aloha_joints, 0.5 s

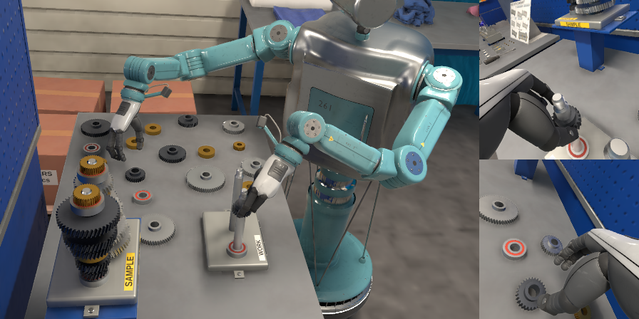R joints 50 56 -21 88 64 -73 15, 592 -416 87, -2 19 -98, 100 -3 -3, 53, tips 15 13 124, 21 80 125, 4 82 125. L joints 79 5 -50 77 26 -84 77, 676 -6 160, 14 -40 -90, -94 -33 0, 20, tips 17 -23 124, 17 -71 125, 7 -45 63. Torso joints 220. Base. Camera 1452 382 879, -73 -39 -57, -52 85 10
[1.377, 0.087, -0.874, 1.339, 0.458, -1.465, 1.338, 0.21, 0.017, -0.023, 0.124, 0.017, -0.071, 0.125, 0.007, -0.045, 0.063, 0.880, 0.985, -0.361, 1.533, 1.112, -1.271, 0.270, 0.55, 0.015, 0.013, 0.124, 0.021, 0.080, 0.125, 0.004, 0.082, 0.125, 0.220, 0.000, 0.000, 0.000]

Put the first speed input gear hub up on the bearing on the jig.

[1.223, 0.109, -0.948, 1.299, 0.366, -1.282, 1.382, 0.05, 0.022, -0.060, 0.109, 0.021, -0.034, 0.109, 0.007, -0.045, 0.063, 1.131, 0.803, -0.486, 1.009, 0.899, -1.137, 0.049, 0.61, 0.015, 0.009, 0.124, 0.021, 0.083, 0.125, 0.004, 0.083, 0.125, 0.220, 0.000, 0.000, 0.000]
